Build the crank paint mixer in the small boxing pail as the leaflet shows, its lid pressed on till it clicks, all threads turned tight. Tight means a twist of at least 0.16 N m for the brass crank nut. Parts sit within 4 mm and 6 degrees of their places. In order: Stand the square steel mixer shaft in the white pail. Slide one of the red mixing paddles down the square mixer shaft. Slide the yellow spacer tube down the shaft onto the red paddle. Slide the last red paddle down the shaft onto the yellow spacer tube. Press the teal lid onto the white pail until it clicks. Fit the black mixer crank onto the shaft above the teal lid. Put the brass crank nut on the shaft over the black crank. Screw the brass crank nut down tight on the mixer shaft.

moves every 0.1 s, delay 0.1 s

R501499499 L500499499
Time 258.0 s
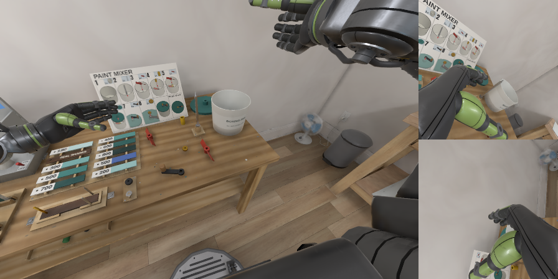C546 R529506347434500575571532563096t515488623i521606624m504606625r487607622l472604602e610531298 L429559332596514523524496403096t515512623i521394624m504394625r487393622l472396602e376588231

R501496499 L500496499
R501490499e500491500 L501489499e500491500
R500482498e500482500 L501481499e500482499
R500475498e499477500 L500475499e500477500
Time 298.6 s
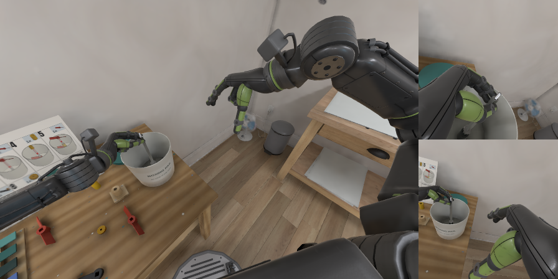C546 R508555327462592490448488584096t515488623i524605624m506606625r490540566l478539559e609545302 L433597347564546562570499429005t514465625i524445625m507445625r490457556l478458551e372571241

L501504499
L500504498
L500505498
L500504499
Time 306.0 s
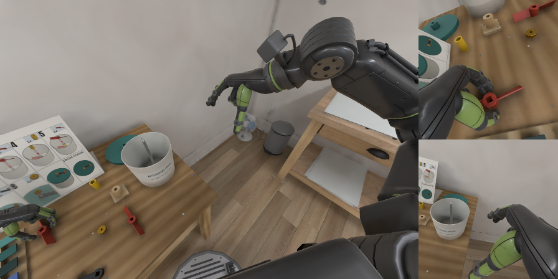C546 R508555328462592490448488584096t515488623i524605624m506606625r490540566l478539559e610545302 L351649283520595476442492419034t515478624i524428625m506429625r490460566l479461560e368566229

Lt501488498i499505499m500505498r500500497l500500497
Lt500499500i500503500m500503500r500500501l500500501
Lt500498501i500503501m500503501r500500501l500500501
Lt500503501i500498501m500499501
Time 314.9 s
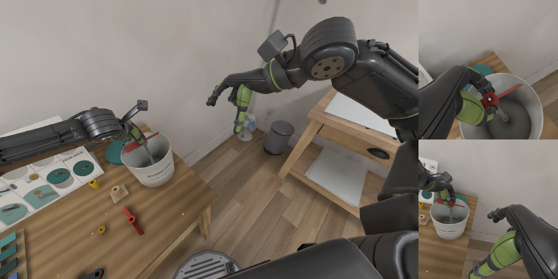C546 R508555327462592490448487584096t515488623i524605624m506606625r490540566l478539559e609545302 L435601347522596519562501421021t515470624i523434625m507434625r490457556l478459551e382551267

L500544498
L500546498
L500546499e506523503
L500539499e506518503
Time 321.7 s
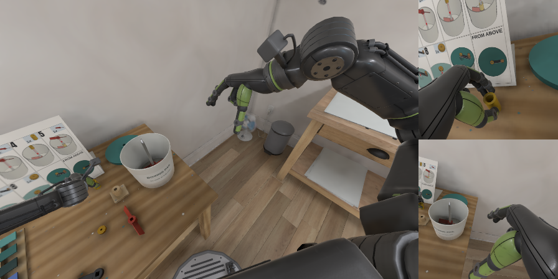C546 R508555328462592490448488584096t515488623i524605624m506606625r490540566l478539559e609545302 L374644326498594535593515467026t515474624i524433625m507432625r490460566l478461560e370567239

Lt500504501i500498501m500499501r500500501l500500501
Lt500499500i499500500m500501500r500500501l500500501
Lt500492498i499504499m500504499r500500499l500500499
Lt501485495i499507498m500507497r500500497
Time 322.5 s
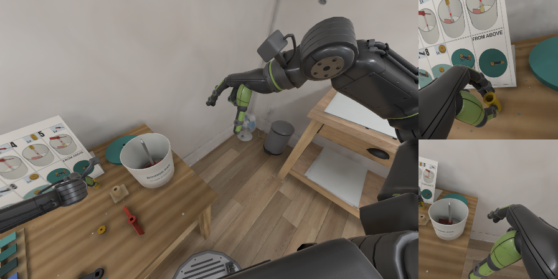C546 R508555327462592490448488584096t515488623i524605624m506606625r490540566l478539559e610545302 L374639326498593535593515468019t515469623i524435625m506436624r490460562l479461556e370564237

L501475499r500500497l500500498
L501485499l500500498
hold
Lt501485496i499506499r500499498l500499498
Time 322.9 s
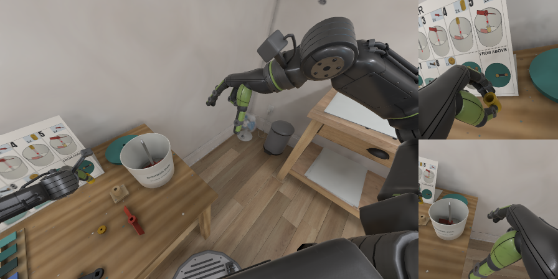C546 R508555328462592490448487584096t515488623i524605624m506606625r490540566l478539559e609545302 L374631326498594535593515467018t515469624i524436625m507436624r490460559l479460553e369562236

hold
L501497500500501500500
L505485501500505500500i498507498r500499499l500499499e498491496
L509471503500509500500e497486493
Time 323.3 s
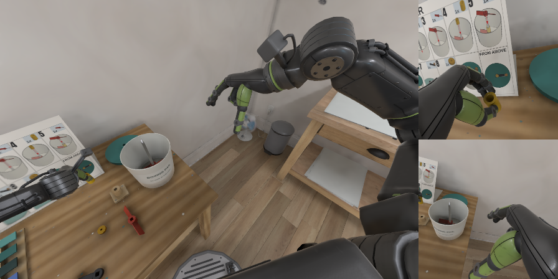C546 R508555327462592490448488584096t515488623i524605624m506606625r490540566l478539559e610545302 L374630326498594535593514466018t515469624i524435625m507436625r490459557l478459551e368561235

L513460505500513500500
L516454506500515500500r499498499
L517450506499516500500
L516451506499517500500
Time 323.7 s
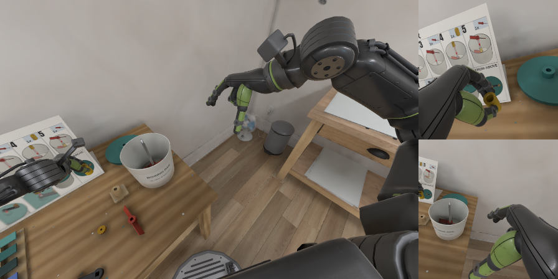C546 R508555327462592490448488584096t515488623i524605624m506606625r490540566l478539559e609545302 L380612329505594534584514448019t515469624i523435625m507436625r490458556l478458551e367554230

L517451507500517499500
Re500500500 L518452507500517499500e500485498
L525457509499518500500
L532464512499519500500
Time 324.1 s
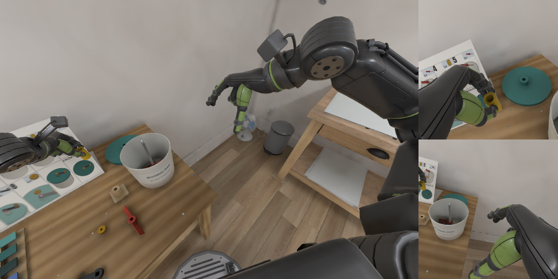C546 R508555328462592490448488584096t515488623i524605624m506606625r490540566l478539559e610545302 L389591332514594531568513428019t515469624i523435625m507436625r490457556l478458551e367548229

L539477516499519500500
L544489518500518500500
L547496518500517500500
L547498518499516500500e510493533
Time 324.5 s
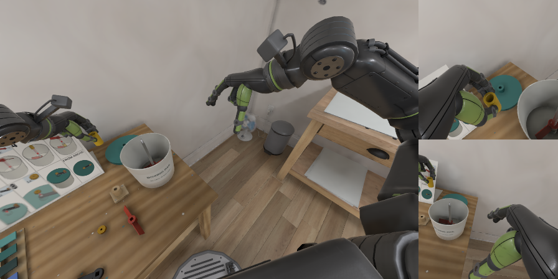C546 R508555328462592490448488584096t515488623i524605624m506606625r490540566l478539559e609545302 L404583338521594525547512413019t515469624i523435625m507436625r490457556l478458551e368546237

L547498518500516500500
L544499516500515500500
L533502511500511500500
L521504507500507500500
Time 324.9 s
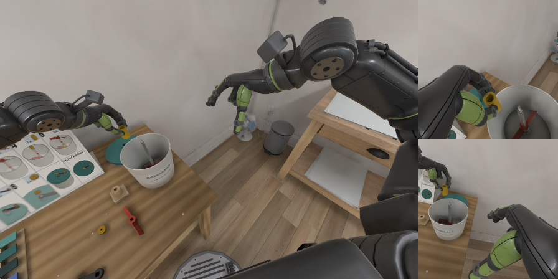C546 R508555327462592490448488584096t515488623i524605624m506606625r490540566l478539559e609545302 L426584347527595517523511403019t515469624i523435625m507436625r490457556l478458551e374545253

L510502503500504500500
L502500500
hold
hold
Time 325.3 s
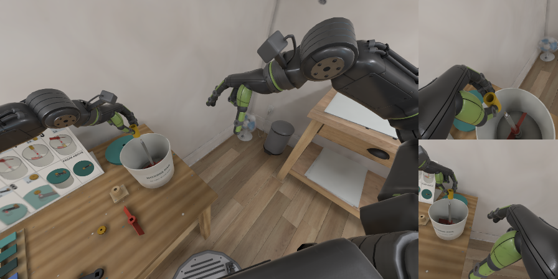C546 R508555327462592490448488584096t515488623i524605624m506606625r490540566l478539559e609545302 L430585348527595515518511402019t515469624i523435625m507436625r490457556l478458551e375545255

hold
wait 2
L499500498
hold
hold
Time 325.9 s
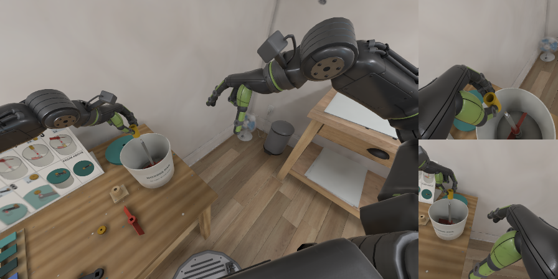C546 R508555327462592490448488584096t515488623i524605624m506606625r490540566l478539559e609545302 L430585348527595516518511402019t515469624i523435625m507436625r490457556l478458551e375545255

hold
L502498498
L503499497
L504499496
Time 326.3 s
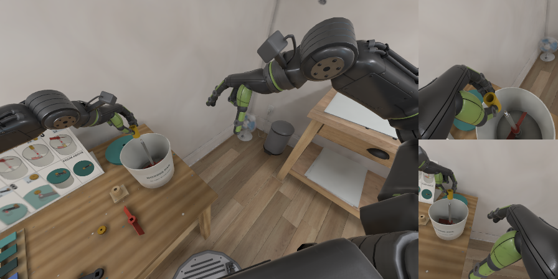C546 R508555327462592490448488584096t515488623i524605624m506606625r490540566l478539559e609545302 L430585348527595516518511402019t515469624i523435625m507436625r490457556l478458551e375545255

L505499495
L505499495
L505499496501500499500
L505499496
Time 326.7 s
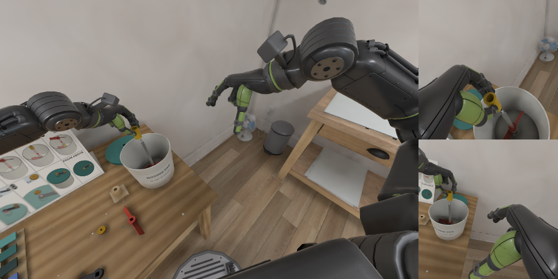C546 R508555327462592490448488584096t515488623i524605624m506606625r490540566l478539559e609545302 L432585346527595516518511402019t515469624i523435625m507436625r490457556l478458551e375545255

L504499496
L504500495
L504501496
L502503498
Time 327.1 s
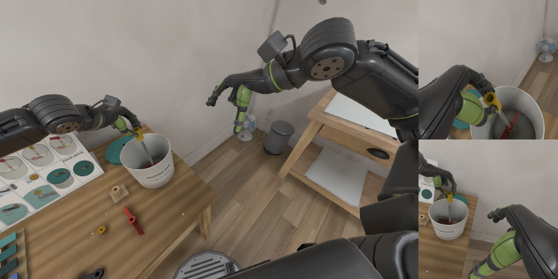C546 R508555327462592490448488584096t515488623i524605624m506606625r490540566l478539559e609545302 L434586345528595516518512402019t515469624i523435625m507436625r490457556l478458551e375546254

L501504498
L501505498
L500505499
L500505499
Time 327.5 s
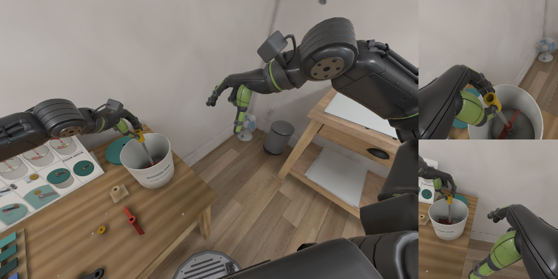C546 R508555327462592490448488584096t515488623i524605624m506606625r490540566l478539559e609545302 L434588345528595516518512402019t515469624i523435625m507436625r490457556l478458551e375547255

L500505499e500499500
L500504499
L500504499
L500504499
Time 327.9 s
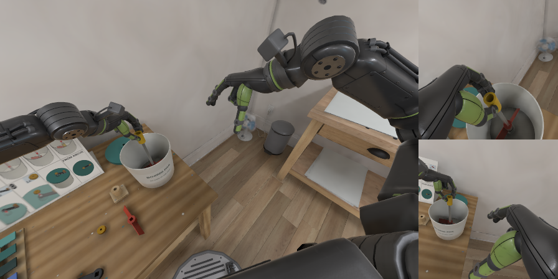C546 R508555327462592490448488584096t515488623i524605624m506606625r490540566l478539559e609545302 L434590345528595517518512402019t515469624i523435625m507436625r490457556l478458551e375547255

L500505498
L500505498
hold
L500500499
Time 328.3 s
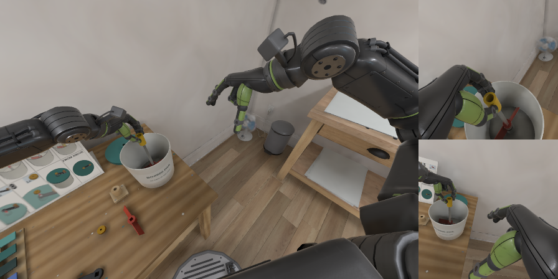C546 R508555327462592490448488584096t515488623i524605624m506606625r490540566l478539559e609545302 L434592345528595516518512402019t515469624i523435625m507436625r490457556l478458551e375548255

hold
hold
L500512499
L500526499
L500536499
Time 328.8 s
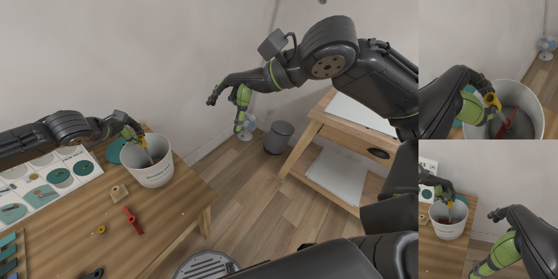C546 R508555327462592490448487584096t515488623i524605624m506606625r490540566l478539559e609545302 L434596345528595516518511402019t515469624i523435625m507436625r490457556l478458551e374549255

L500539499
L501540498e503517504
L500539498
L500532499
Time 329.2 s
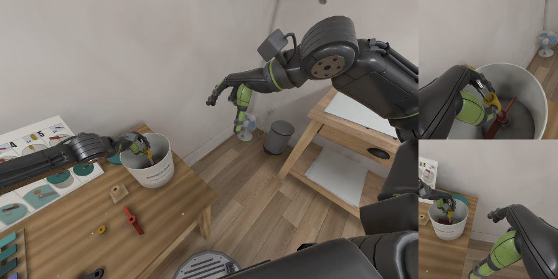C546 R508555327462592490448487584096t515488623i524605624m506606625r490540566l478539559e609545302 L435616345528595516518512402019t515469624i523435625m507436625r490457556l478458551e376559256

L500525499
L500517499
L500512498
L500506499
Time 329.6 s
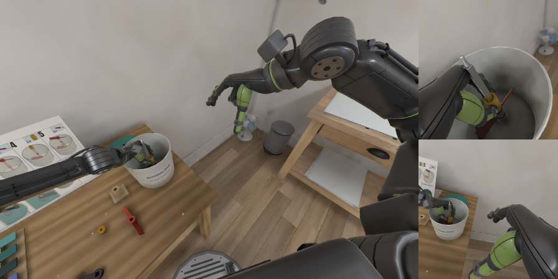C546 R508555327462592490448488584096t515488623i524605624m506606625r490540566l478539559e609545302 L434625345528595517518512402019t515469624i523435625m507436625r490457556l478458551e376564256

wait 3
Lt501492498i500503499m500504499
Lt501500500i500501500m500501500
Lt500502500i500498500m500498500
Lt500504500i500496500m500496500
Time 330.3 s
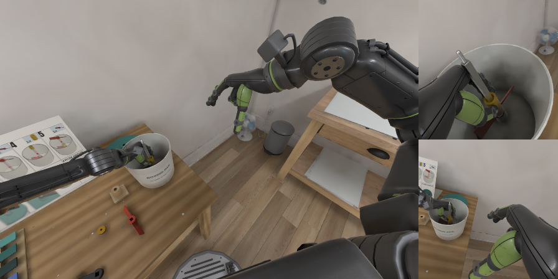C546 R508555327462592490448488584096t515488623i524605624m506606625r490540566l478539559e609545302 L434626345528595517518512402021t516471624i524435625m507435625r490457556l478458551e377565256

Lt500507500i500493500m500493500r500501502l500501501
Lm500494500r501503503l501503503
Lt500504500i500497500r500501505l501502505
Lr500501503
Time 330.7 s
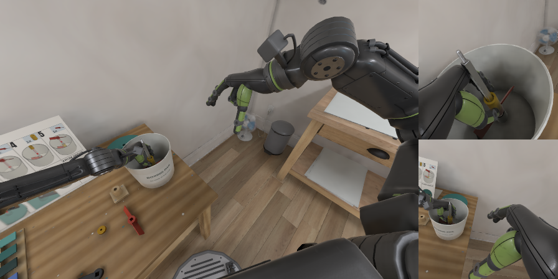C546 R508555327462592490448488584096t515488623i524605624m506606625r490540566l478539559e609545302 L434626345528595517518512402032t515476624i524429625m507429625r490458557l478460552e376565256

L500490499r500499505l500500502
L500475499r500501505l500499503
L500461499r500501505e497476500
L500451499500501500500l500500503e497473499
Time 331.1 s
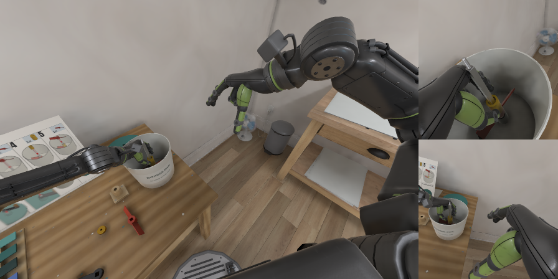C546 R508555327462592490448488584096t515488623i524605624m506606625r490540566l478539559e609545302 L434621345528595517518512402035t515478624i524428625m507428625r490459563l478461556e376562256

L500446499500503500500t500501500e496473496
L500445499500506500500
L498451491500509499500t500502500i500499500m500499500
L493462475499513499500l501500501
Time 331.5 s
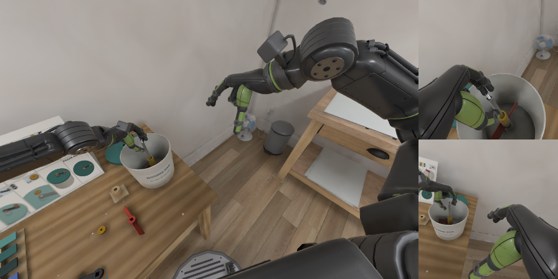C546 R508555327462592490448487584096t515488623i524605624m506606625r490540566l478539559e609545302 L434596344529594515512512401035t515478624i524428625m507428625r490460566l478461559e373548252

L490475461499514499500t500502500i500498500m500498500
L488489452500513499500i500499500
L487498448500512499500i500499500
L487500447499511499500
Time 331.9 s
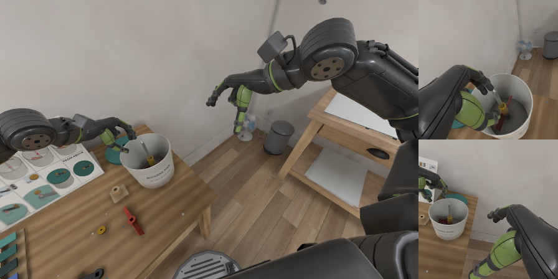C546 R508555327462592490448488584096t515488623i524605624m506606625r490540566l478539559e610545302 L430588327532594508492511401039t515480624i524426625m507426625r490460566l479461560e368548233

L488501447499512499500t500501500i500499500m500499500
L488502447499512499500i500499500
L489507449499513499500t500502500i500498500m500499500
L490518453499514499500i500499500
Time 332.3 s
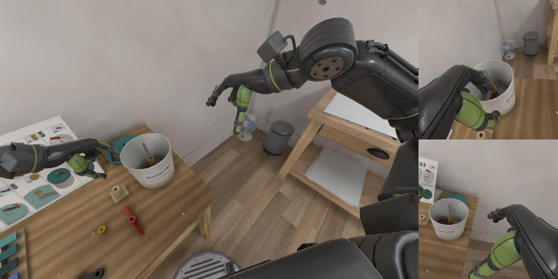C546 R508555328462592490448487584096t515488623i524605624m506606625r490540566l478539559e610545302 L426588306534594503477511403040t515481624i524426625m507425625r490460566l479461560e367550215

L491531462499515499500i500499500m500499500
L494543476499515500500
L497550488499514500500
L500554496499513500500
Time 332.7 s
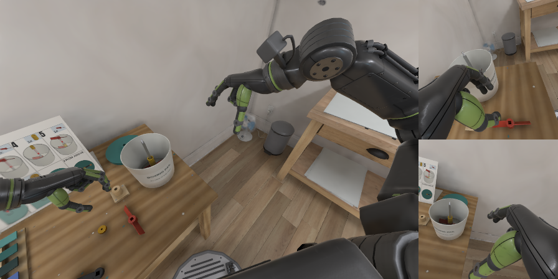C546 R508555328462592490448487584096t515488623i524605624m506606625r490540566l478539559e609546303 L422604290535593493455511412043t515482624i524424625m507424625r490460566l479461560e368553204

L500553500499512500500
L500552500499511500500
L501545499500509500500e497507528
L501533498501506501500
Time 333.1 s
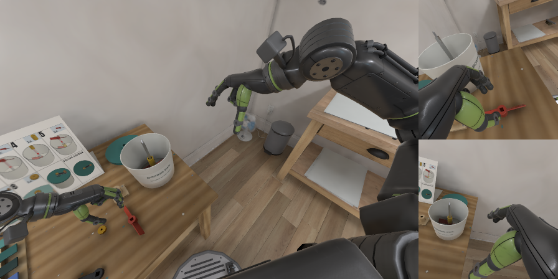C546 R508555328462592490448488584096t515488623i524605624m506606625r490540566l478539559e609546302 L422627289535592485440510421043t515482624i524424625m507424625r490460566l479461560e367557215

L500519499
L501508498
L500500499500500500500
hold
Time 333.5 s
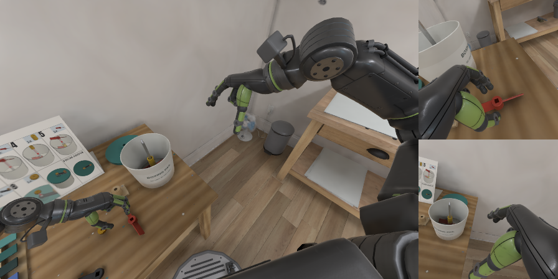C546 R508555328462592490448488584096t515488623i524605624m506606625r490540566l478539559e610545302 L422635289534593485437510423043t515482624i524424625m507424625r490460566l479461560e367558217

L501499500
L505505502
L511515505
L513522506i500501500m500501500
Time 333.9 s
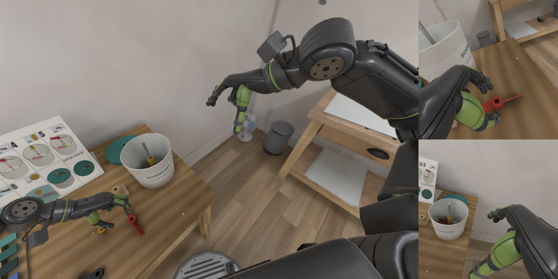C546 R508555328462592490448487584096t515488623i524605624m506606625r490540566l478539559e610546302 L423636290534593485437510423043t515482624i524424625m507424625r490460566l479461560e367558219

L511523505500500501500
L507521503t500497500
L503518500t500491499i500504499m499503499r500500498l500500498
L501512499t500497500i500502500m500501500r500500499l500500499
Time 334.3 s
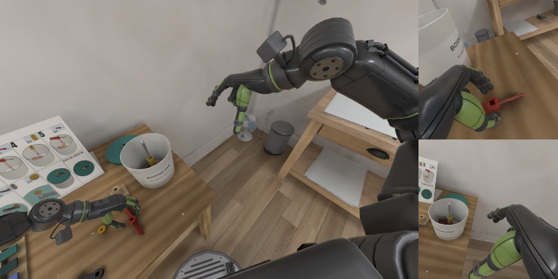C546 R508555328462592490448488584096t515488623i524605624m506606625r490540566l478539559e609545302 L427647292533593484437509423041t515481624i524425625m507425625r490460566l479461560e368564227

L501505499t500492499i500505499m500505499r500500498l500500498
Lt500504501i500499501m500500501r500500501l500500501
hold
L500499499t500498501i500506501m500509501
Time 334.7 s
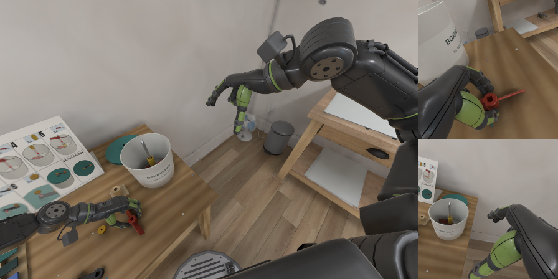C546 R508555328462592490448487584096t515488623i524605624m506606625r490540566l478539559e610545302 L427649292533593484437510423031t515475624i524429625m507428624r490460565l479461558e368564228

Li500506500
Li500507500m500506500
Lt500495500i500505500m500503500
Lt500495499i500503499m500503499
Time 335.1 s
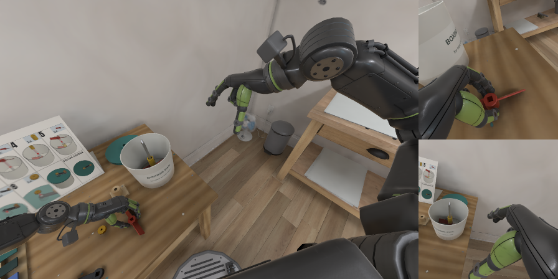C546 R508555328462592490448488584096t515488623i524605624m506606625r490540566l478539559e609545302 L427649292533593484437510423025t515474625i524434626m506435626r490460566l479461559e368564228

Lt500489497i499505498m500507497r500499498l500500498
Lt501483495i499507497m499509496r500500497
Li499507498l501500497
L501491499t501483495i499508498m499510497r500500497
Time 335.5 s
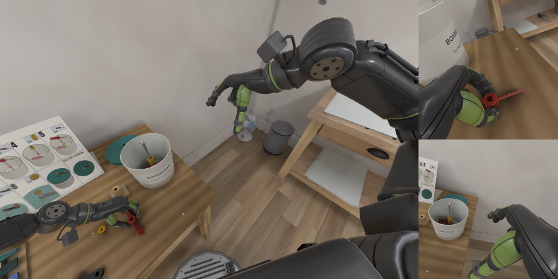C546 R508555328462592490448488584096t515488623i524605624m506606625r490540566l478539559e609545302 L427649292533593484437510423021t515472624i524436625m506436625r490460564l478461558e368564227

L501478499r500500497l501499498
L500471500r500500497l501500498
L500472499r500500497l500500498
L501480499
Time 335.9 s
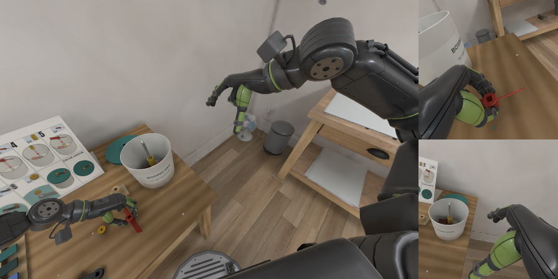C546 R508555328462592490448488584096t515488623i524605624m506606625r490540566l478539559e610545302 L427640292533593485437510423021t515472624i524436625m506437626r490460561l479460555e367560223

L501490499t501484495i499507498m500509496r500499497l500500498
hold
Lt501485496l500499498
hold
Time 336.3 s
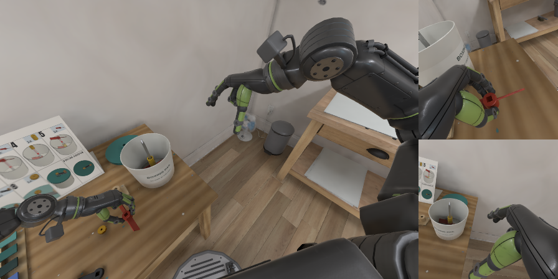C546 R508555328462592490448488584096t515488623i524605624m506606625r490540566l478539559e610545302 L427637292533593484437510423021t515472624i524437625m506437625r490459558l479460553e367559223

Lt501484495r499499499
hold
L501499500t501484496l500499499
Lr500499499
hold
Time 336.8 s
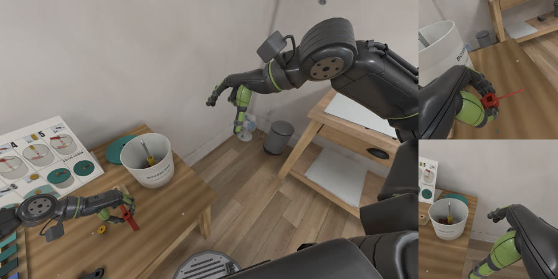C546 R508555328462592490448488584096t515488623i524605624m506606625r490540566l478539559e609545302 L427637292533593484437510423021t515473624i524437625m506437625r490458557l478459551e367559223

hold
L501484503501493500500
L501469507501486500500
L501458509501481500500t500485496i499506499m500508497r500499500
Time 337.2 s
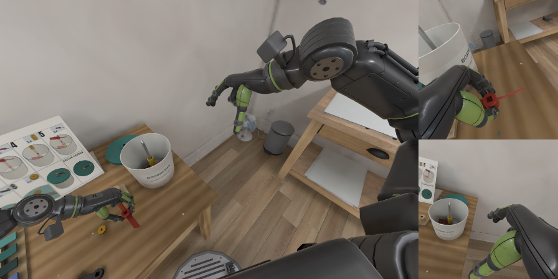C546 R508555328462592490448488584096t515488623i524605624m506606625r490540566l478539559e610545302 L427630294535593489445510417021t515473624i524437625m506437625r490458556l478458551e367557219

L502452510501478500500
L502450511501477499500
L502451512501477499500t501486496i499505498m500507497
L502451513501477500500t501487497
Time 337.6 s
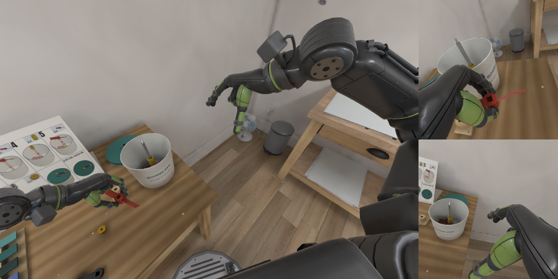C546 R508555328462592490448487584096t515488623i524605624m506606625r490540566l478539559e609546303 L428609300536593502476512404021t515473624i524437626m506437626r490457556l478458551e367553211

L502450513501476500500t501488497i499504498
L503451515501475500500t501487497e500489511
L504455519501475500500t501486496i499505499m500508497e498484525
L504466528501475500500t501484496i499506499m500509497e500481542
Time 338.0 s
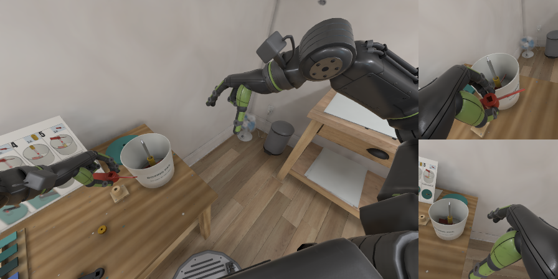C546 R508555328462592490448488584096t515488623i524605624m506606625r490540566l478539559e609546303 L428591306532593516508514401021t515473624i523436625m506437625r490457556l478458551e367551213

L505480538501474500500t501483495i499507498e505479558
L506491545501474500500t501484495m499509496
L506500548501475501500t501485496i499506498
L507508547501476501500
